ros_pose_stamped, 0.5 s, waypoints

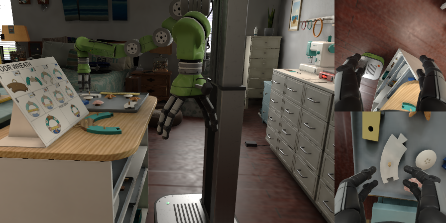R 625 -340 54, 0 0 -100, -3 100 0, 60, tips 18 -38 147, 18 38 146, -18 38 147, -18 -38 146. L 171 619 120, 0 0 -100, 95 33 0, 126, tips 18 74 147, 18 -74 147, -18 -74 147, -18 74 147. Base. Camera 297 1309 359, -10 -96 -26, -100 10 1
right_pose: {position: {x: 0.6247, y: -0.3402, z: 0.0538}, orientation: {x: -0.017, y: 1.000, z: 0.000, w: 0.000}}
right_gripper: {position: 0.0602}
right_thumb: {thumb_x: 0.0183, thumb_y: -0.0382, thumb_z: 0.1465}
right_index: {index_x: 0.0184, index_y: 0.0381, index_z: 0.1463}
right_middle: {middle_x: -0.0184, middle_y: 0.0379, middle_z: 0.1465}
right_ring: {ring_x: -0.0184, ring_y: -0.0381, ring_z: 0.1463}
left_pose: {position: {x: 0.1711, y: 0.6188, z: 0.1202}, orientation: {x: -0.580, y: -0.814, z: -0.001, w: 0.000}}
left_gripper: {position: 0.1261}
left_thumb: {thumb_x: 0.0184, thumb_y: 0.0740, thumb_z: 0.1466}
left_index: {index_x: 0.0184, index_y: -0.0740, index_z: 0.1466}
left_middle: {middle_x: -0.0184, middle_y: -0.0740, middle_z: 0.1465}
left_ring: {ring_x: -0.0184, ring_y: 0.0741, ring_z: 0.1465}
base: {forward: 0.0000, left: 0.0000, turn_left: 0.000}

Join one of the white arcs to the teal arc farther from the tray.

right_pose: {position: {x: 0.6248, y: -0.3416, z: 0.0210}, orientation: {x: -0.013, y: 1.000, z: 0.002, w: 0.003}}
right_gripper: {position: 0.0504}
right_thumb: {thumb_x: 0.0183, thumb_y: -0.0332, thumb_z: 0.1465}
right_index: {index_x: 0.0184, index_y: 0.0331, index_z: 0.1463}
right_middle: {middle_x: -0.0184, middle_y: 0.0329, middle_z: 0.1465}
right_ring: {ring_x: -0.0184, ring_y: -0.0331, ring_z: 0.1463}
left_pose: {position: {x: 0.1710, y: 0.6186, z: 0.1203}, orientation: {x: -0.580, y: -0.814, z: -0.001, w: 0.000}}
base: {forward: -0.0001, left: -0.0002, turn_left: 0.000}
